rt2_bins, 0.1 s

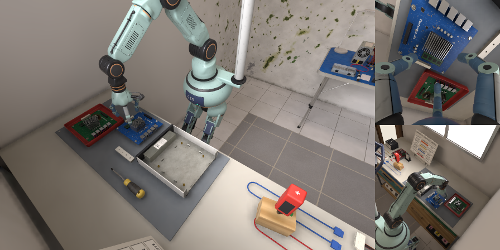R 495 -67 103, 1 0 -100, 100 0 1, 89, tips 0 -53 146, 46 27 146, -46 27 146. Base. Camera 823 570 703, -54 -44 -72, -61 79 -3

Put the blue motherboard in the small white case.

0 125 134 127 128 128 128 95 128 128 128 128 128 128 128 128 128 128 128 128
